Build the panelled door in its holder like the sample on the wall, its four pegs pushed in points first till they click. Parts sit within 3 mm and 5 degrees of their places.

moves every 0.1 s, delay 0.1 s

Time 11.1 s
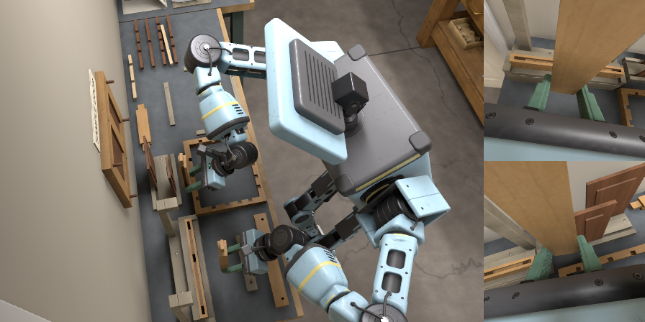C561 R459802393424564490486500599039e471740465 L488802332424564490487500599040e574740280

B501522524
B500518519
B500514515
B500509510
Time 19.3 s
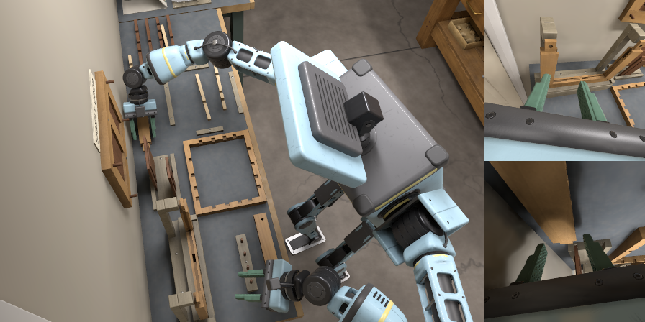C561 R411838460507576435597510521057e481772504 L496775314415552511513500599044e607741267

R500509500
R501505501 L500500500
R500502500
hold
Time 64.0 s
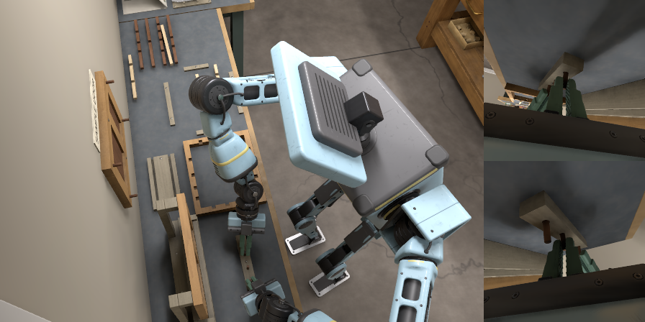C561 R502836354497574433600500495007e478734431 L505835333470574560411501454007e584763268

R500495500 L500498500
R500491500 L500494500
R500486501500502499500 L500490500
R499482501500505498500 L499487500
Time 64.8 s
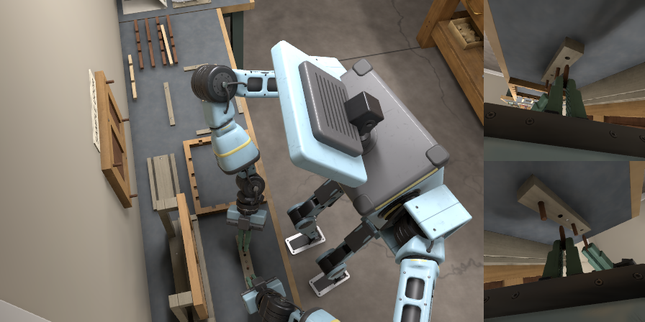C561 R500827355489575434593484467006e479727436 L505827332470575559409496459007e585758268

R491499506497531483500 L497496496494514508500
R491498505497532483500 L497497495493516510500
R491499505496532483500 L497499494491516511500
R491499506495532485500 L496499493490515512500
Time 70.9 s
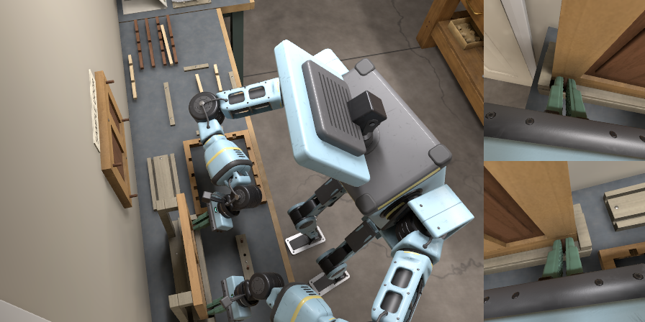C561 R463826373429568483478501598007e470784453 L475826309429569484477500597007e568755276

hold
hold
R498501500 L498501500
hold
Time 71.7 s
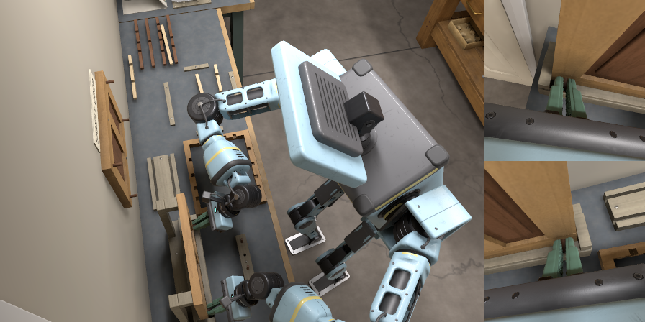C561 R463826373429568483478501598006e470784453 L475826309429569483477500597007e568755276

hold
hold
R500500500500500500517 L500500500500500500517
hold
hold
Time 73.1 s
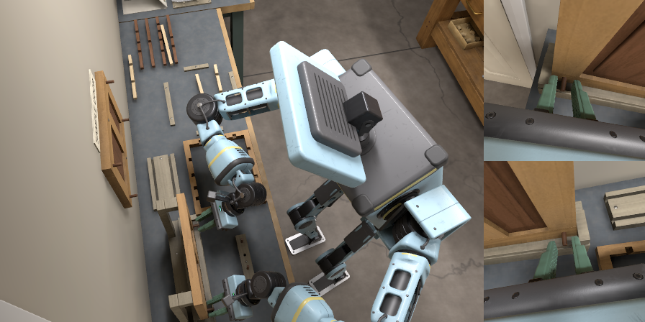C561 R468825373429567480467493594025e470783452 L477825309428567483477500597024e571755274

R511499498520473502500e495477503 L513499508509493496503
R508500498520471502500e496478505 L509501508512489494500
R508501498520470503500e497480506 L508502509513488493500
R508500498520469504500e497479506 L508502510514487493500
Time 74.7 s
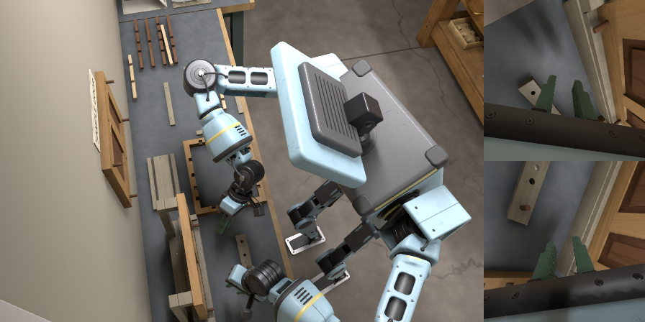C561 R485825369466580451466440427026e469748458 L493827326463592513415461535027e572758273

R510501496508467514500e505483494 L507501511515488493500
R510501496507468515500 L506500511514488494500
R510502497507468516500 L507501511514487493500
R510501496507468517500 L506499511515487493500
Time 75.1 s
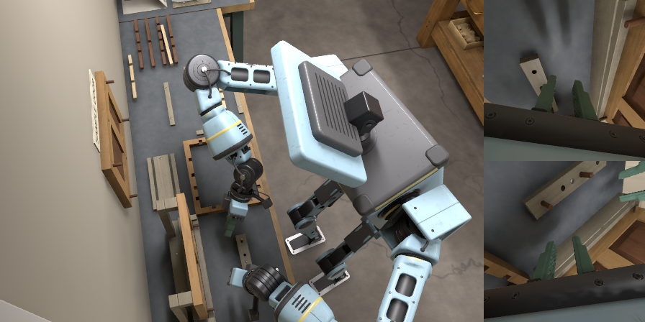C561 R490825367474579445519448417026e471741455 L496827331469591527407465509027e574761272

R509501496506468517500 L506500511515487493500
R509502496505468517500 L507500511515487493500
R509502497503469517500e502495498 L506500511514488494500
R509502497502469518500e501497499 L506500511514488494500
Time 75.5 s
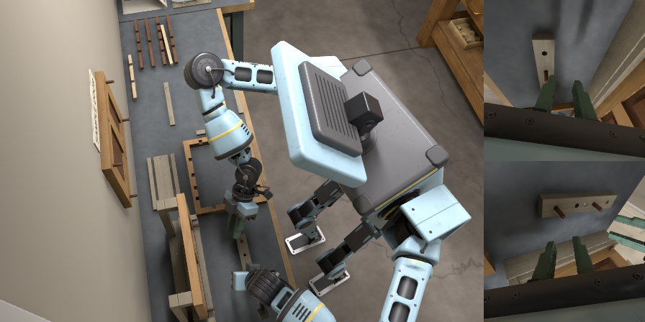C561 R494826366481578440568466435026e473736452 L499827336471586541404476483027e577765271

R509502497502469518500e503493495 L506499511515487493500
R509501496501470517500 L505498510515488493500
R508502496500471516500 L505500510513489494500
R506502498499476513500 L504500508511490495500
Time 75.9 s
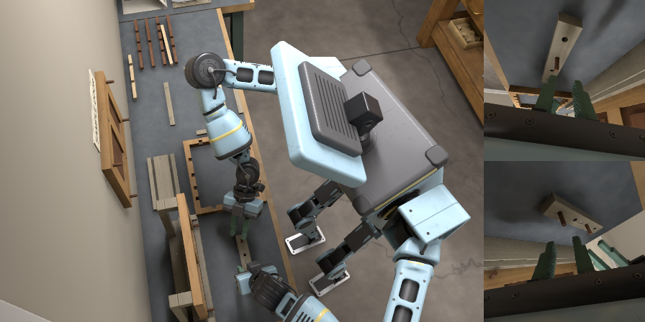C561 R498827364491575434596489474026e474733450 L501827341470579554408492462027e580769270

R504501499499483509500 L503499506508493496500
R502501500499491505500 L501499504504496498500
R501500500 L500500501
hold
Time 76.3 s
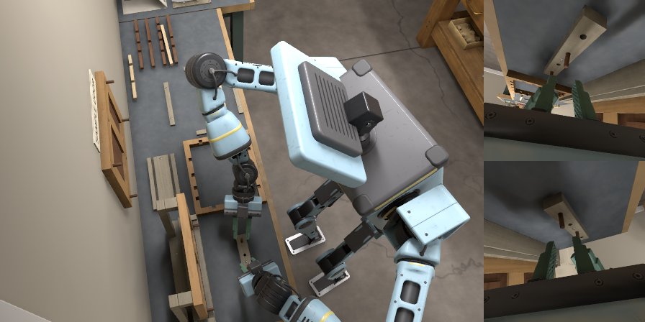C561 R499827364497573432600501496026e474733450 L502826343469575559412500453027e582770269

hold
R500501500 L500501500
R501505501501500499500 L501505500501501500500
R502509501 L501510500
R502514501501500499500 L500514500
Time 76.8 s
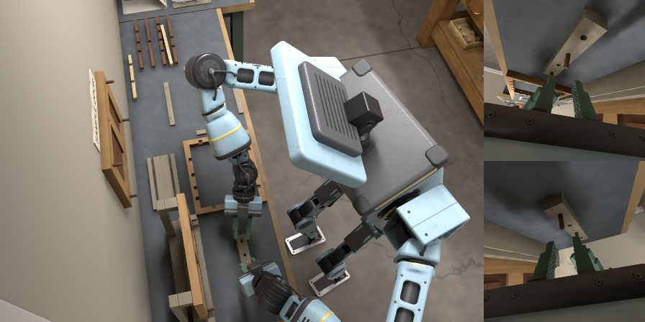C561 R500829364497574432600500496026e473734449 L502828343469574560411500454027e582772269

R501516501 L500517501e496504502
R500514501 L500515500
R500510501500500500473 L500510500500500500473
R500505500
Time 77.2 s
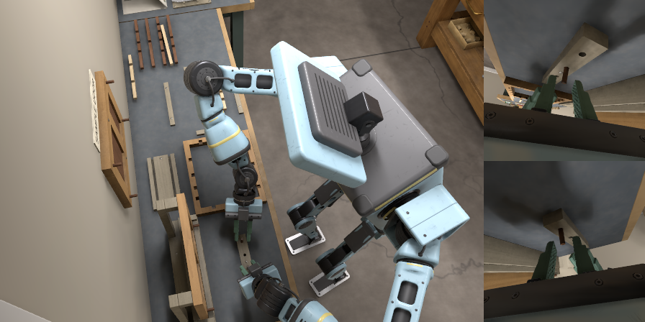C561 R500835365498574433600499496026e472740448 L502834343469574560411500454027e581774270

hold
L500500500
hold
R501496500 L500498500
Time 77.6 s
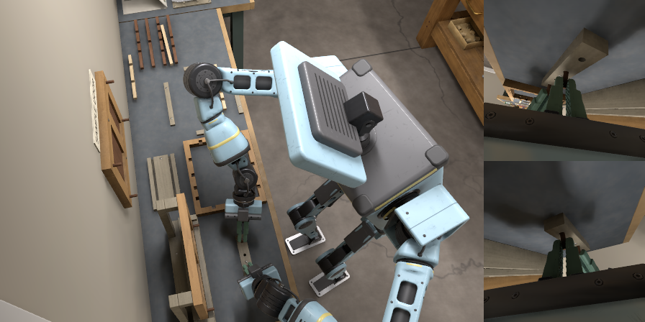C561 R500835365498574433600500496006e472740448 L502835343469574560411501454007e581774270

R500491500 L500495500
R500484500500501499500 L500490500
R498479501499505497500 L500487500
R495475501498511493500 L500486499499501500500
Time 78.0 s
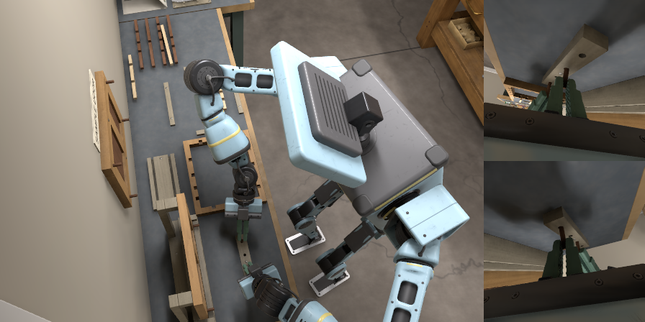C561 R500830365497574433600499495006e473734450 L502832343469574560411500454007e581772270

R492475502498518489500 L500486498498502501500
R490476502497524485500e500497521 L499486496495505502500
R488477502496528481500e496507528 L497486494491508504500
R488478504495529480500 L496486492488510506500
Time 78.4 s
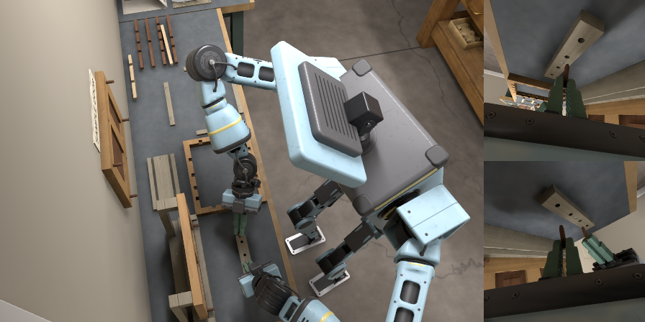C561 R496819365491573432592479466006e473732459 L502826342471577557409496459007e581768269

R488479504494529480500 L495487490486512507500
R489480503493529480500 L495487489485513507500
R489481502493529481500 L495487489485513506500
R489482502492529482500 L495487489485513506500
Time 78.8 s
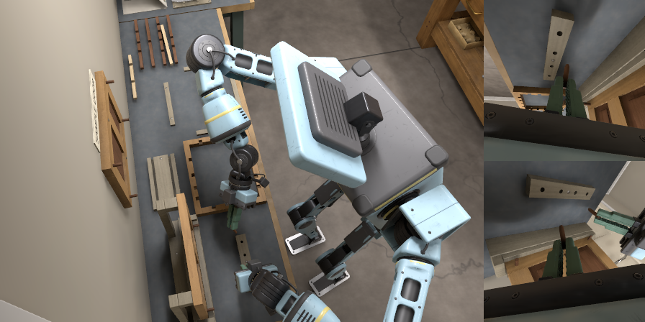C561 R491810367482571431557451435006e473736468 L500820337472585545405479479007e578762270

R490483503491530482500 L495486489485513507500
R490484503490530482500 L495486489485513507500e496482503
R490484502489529483500 L494487489485513507500
R491485502489529484500e498507500 L494487489485513507500
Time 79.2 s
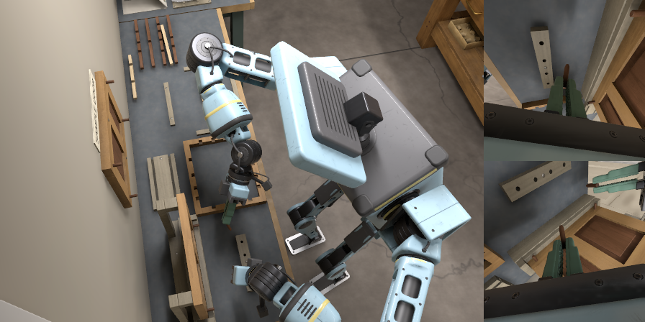C561 R486802368470568433508432427006e472741472 L498814333470590531406468504007e576755272

R491487503488530485500e498505496 L494487489485513507500
R491487503487530485500 L495485489485512507500
R492487503487530485500 L494485489485513507500
R492488503487530485500 L494486489486513507500
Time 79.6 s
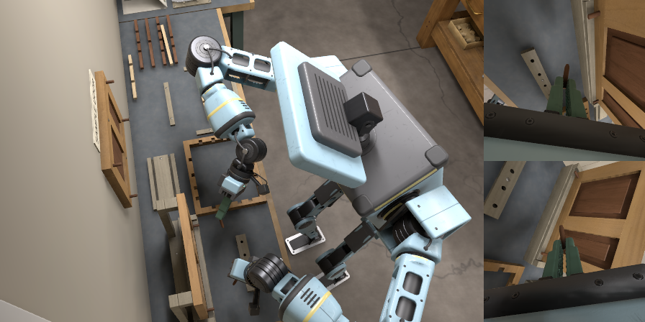C561 R482796369456565437461424448006e471744470 L495807328465592516413462530007e575750273

R492489503486530485500 L494486489485513507500
R492489503485529486500e498504490 L494485489485513507500
R493490503485529487500e498501488 L493485490486513507500
R493490503484530487500e499501485 L493484490486513507500
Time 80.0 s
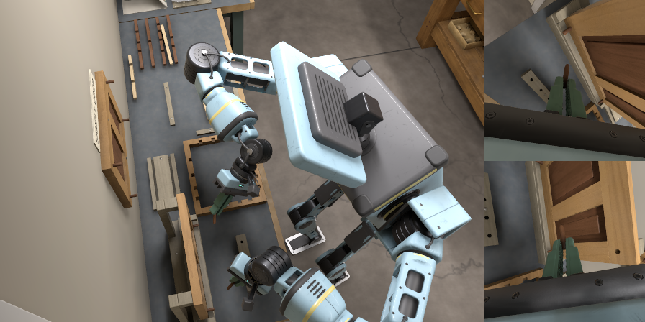C561 R479791371444564446430430489006e470746465 L492801323457590503426463555007e576745274

R494491504484530487500 L493485489485512507500
R494491504483529487500e501500486 L493484489485513507500
R494491503483529488500e500498487 L494485491485513507500
R494491503482529489500e499502487 L494484491485513507500
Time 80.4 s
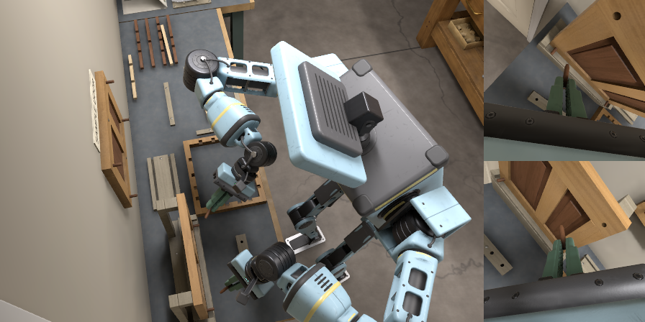C561 R476787372435564458424448539006e469746459 L489794318447585492442471576007e577742274

R494493503482529489500e499504487 L493484490486513507500
R495494504482529490500e500503487 L493484490486513507500
R495492504481529491500e503490489 L493484491485513507500e506497499
R495492504482529492500e507476491 L493484492486512507500e509493498
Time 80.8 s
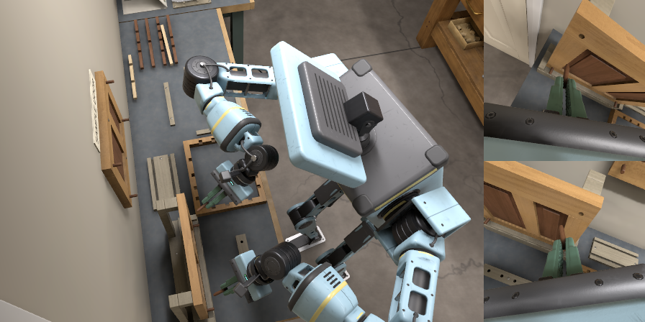C561 R474784374430565471444476579006e470745454 L487787314437576486461485591007e580740273

R496493503483526494500e509470492 L494485492487511506500
R497495502487519496500e508477494 L496489494490508505500
R498497501491513497500e504488497 L497493496494506503500
R499499501496507498500 L498497499497503501500
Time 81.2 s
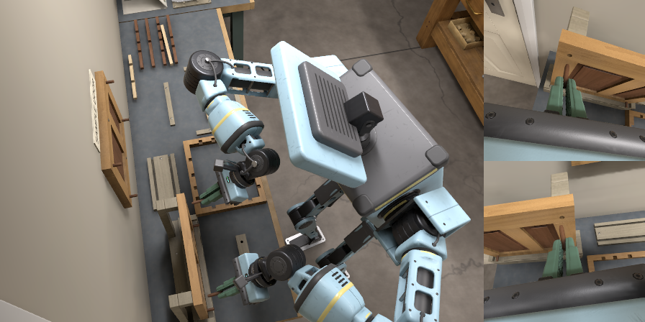C561 R472781375427566481474499597006e473736451 L484781311428567483476499597007e583738273

hold
hold
hold
R499500500
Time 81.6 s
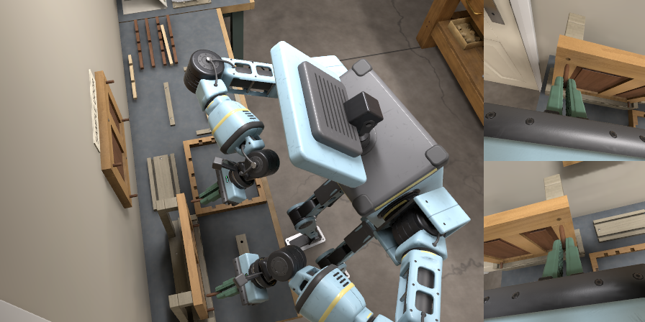C561 R472781375427566482478501597006e473736451 L484781311428567483478501597007e583738273

R496500499 L498501499501500501500
R495500499501500499500 L497500499
R495500498501499498500 L496500499
R494500498 L495500499
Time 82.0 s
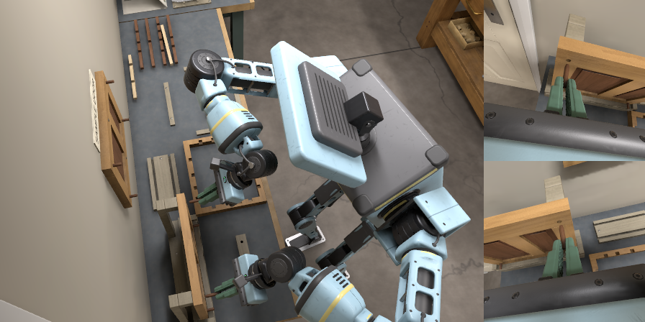C561 R470781375428568483477501597006e472736452 L483781311427566484478500597007e583738273

R494500499 L495500499
R495500499 L495500499
R495500499 L495500499
R494500499 L494500499
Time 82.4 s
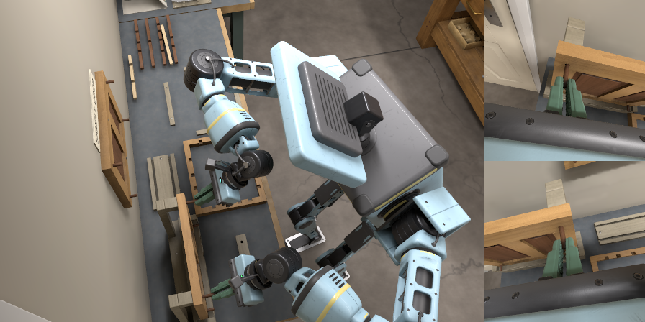C561 R468781374429568482477501597006e472737453 L481781310427567484478500597007e581738273

R494500499 L494499498
R494500499 L494500498
R494500499 L494500499
R494500499 L494500499
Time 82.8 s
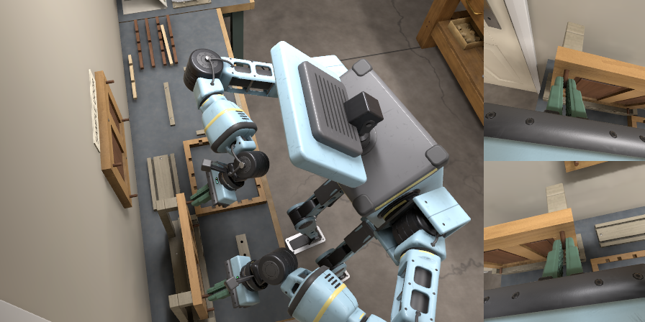C561 R465781373429568482477501597006e472737454 L478781309427567484478499597007e580738274

R494500499 L495500499
R495501499 L495500499
R494500499 L494500498
R491500498 L492500498
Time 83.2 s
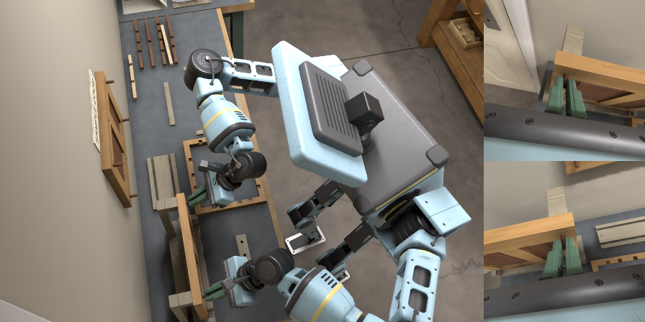C561 R464781373429568482477501597006e472738454 L477781309428567484478500597007e578738274

R489501498 L490500497
R487501497 L488500497
R485501497 L486500496
R484501497 L485501496
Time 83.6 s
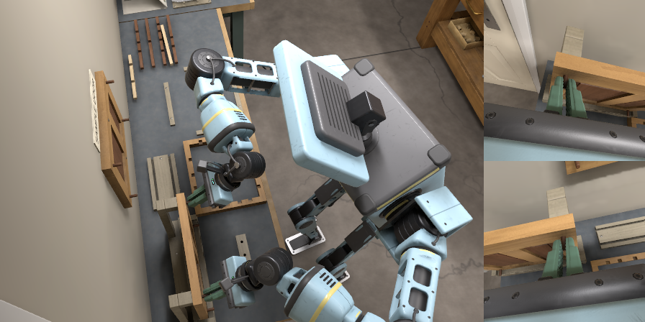C561 R463781373430569483476500597007e472738454 L476780309428568484478499597007e577738275

R483501497 L484501496
R483501497 L484501496
hold
R485501497499501502500
hold
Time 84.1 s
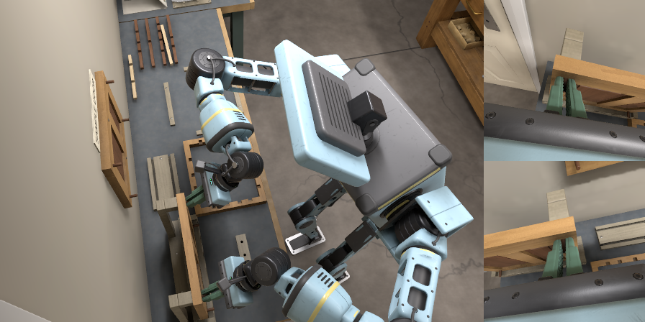C561 R463781373430569483476500597007e471739454 L475780309428568484477500597007e576738275

R494503499500500499500 L494503499500500499500
hold
hold
hold
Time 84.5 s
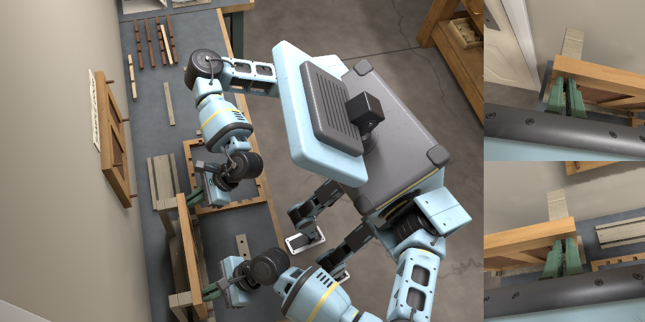C561 R463781373430569483477500597006e471739454 L475780309429569483477500597007e577738275

hold
R497502499 L497502499
hold
hold
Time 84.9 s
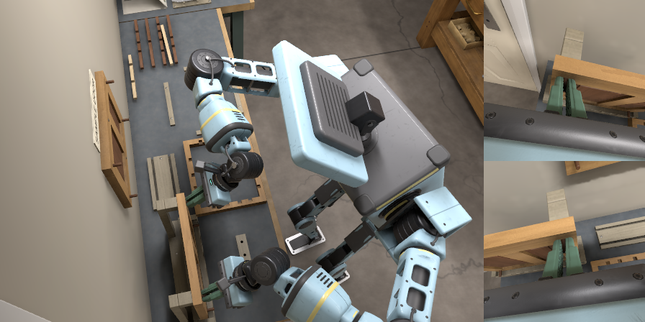C561 R463781373430569483477500597006e471739454 L475780309429568484477500597007e577738275

hold
R499501500 L499501500
hold
hold
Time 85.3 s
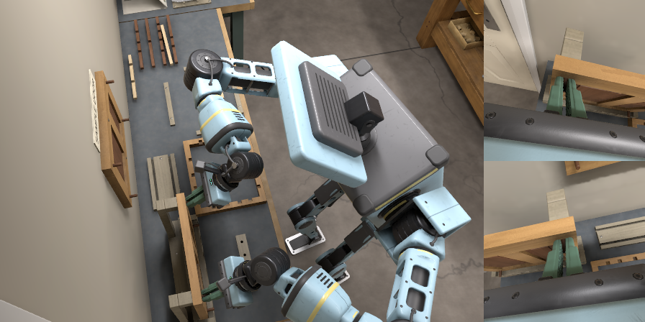C561 R463781373430569483477500597006e471738454 L475780309429568484478500597007e577738275

hold
R499501499500500500517 L499501499500500500517
hold
hold
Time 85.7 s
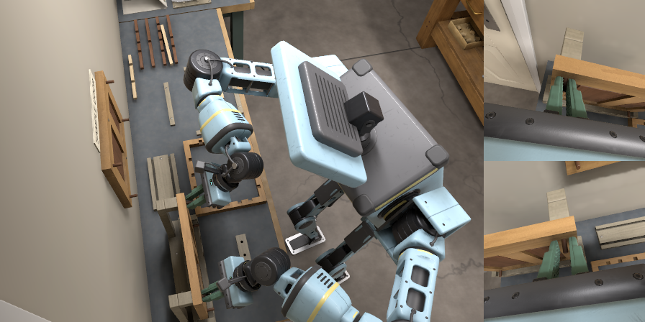C561 R463781373430569483477500597023e471739454 L475781309429568484478500597022e577738275

hold
hold
R497499500499500501500 L498499500500500501500
R498498501499500502500 L499498499500500503500
R509496506 L511496499
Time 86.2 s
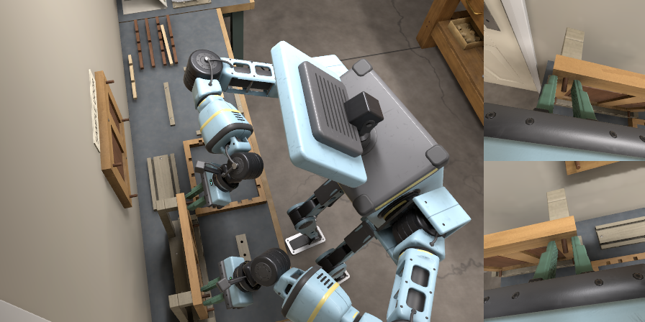C561 R463781373429569483477501597023e471738454 L475780309428567484478500597024e578738275

R522495511500500501526 L525496499500500501526
R529494518e504487505 L534494496
R528495522e507479510 L535495492
R520496519e506483510 L527497492
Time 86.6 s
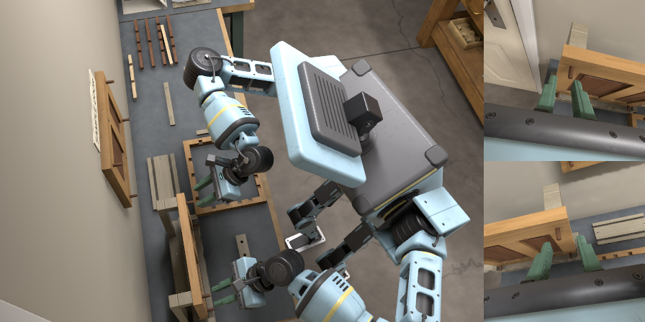C561 R472779379428567482477501597049e473733456 L486778307426566484478499597024e590739270

R512499513e502493507 L516500494
R504500507e501498503 L506500496
hold
hold
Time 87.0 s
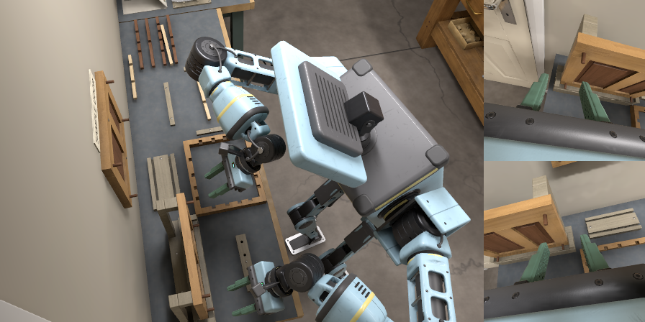C561 R476778384428568482477501597049e474731458 L493778305427566484478499597050e595740269

hold
hold
L500500500
hold
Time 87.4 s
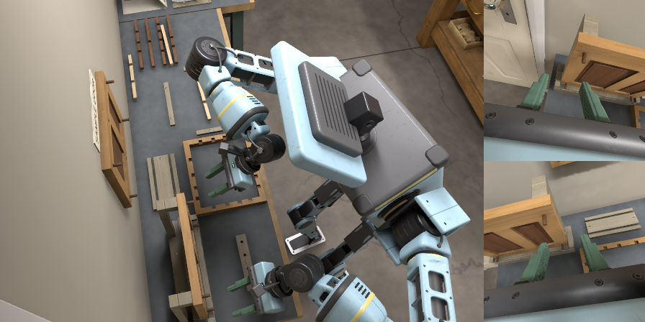C561 R476778384428568483477501597049e474731458 L493778305427566484478499597050e595740269

hold
hold
hold
hold
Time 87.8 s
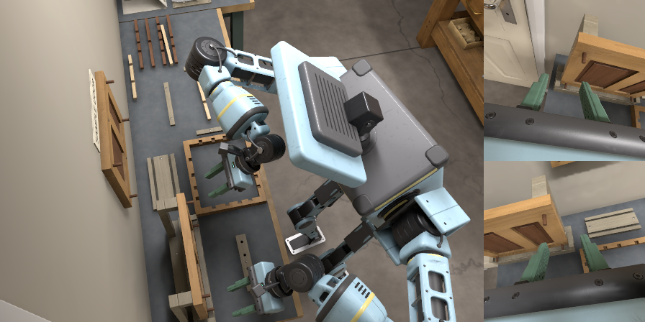C561 R476778384428568483477501597049e474731458 L493778305427566484478499597050e595740269

done
